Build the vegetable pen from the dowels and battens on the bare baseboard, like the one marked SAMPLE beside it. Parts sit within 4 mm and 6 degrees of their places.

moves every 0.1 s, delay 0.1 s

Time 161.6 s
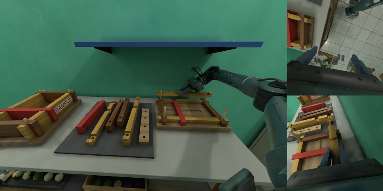C528 R554577393422562504505500600024e596537315 L365523271501600500506500400110e378502205

R500518500500500500512
R500508500
hold
hold
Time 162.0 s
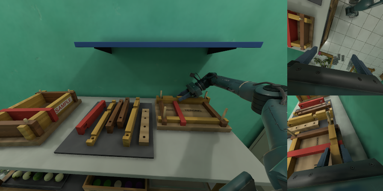C528 R554581393422562504505500600036e596538316 L365523271501600500506500400110e378502205

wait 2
R500494500
R500485500500500500503
R499472499500501500500
R496464498500502500500
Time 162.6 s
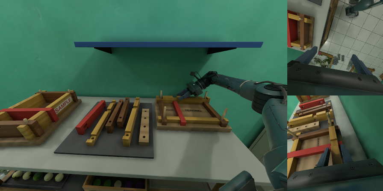C528 R554577393422562504505500600039e597536315 L365523271501600500506500400110e378502205

R489465495500507499500
R481472492499512497500
R473484489498517495500
R466495487498522495500
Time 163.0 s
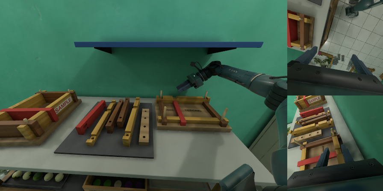C528 R546563390427566517523500597039e604532307 L365523271501600500506500400110e378502205

R463500484498524495500e516497481
R462501483497525495500e507490489
R461502483497526495500
R462502483496525496500
